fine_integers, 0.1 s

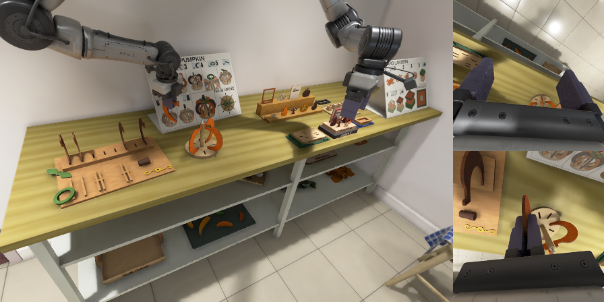R -89 -141 179, -18 11 -98, -27 95 15, 4. L 414 164 280, 5 -4 -100, 12 -99 4, 94. Base. Camera 612 -541 555, -57 58 -59, 67 74 7
-8851,-14051,17878,4275,-29381,-1968,352,41352,16394,27984,30955,1837,708,9400,0,0,0

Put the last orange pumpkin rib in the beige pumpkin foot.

-6799,-10246,14039,5304,-30737,-476,0,41338,16440,27983,30955,1838,709,9400,0,8,1
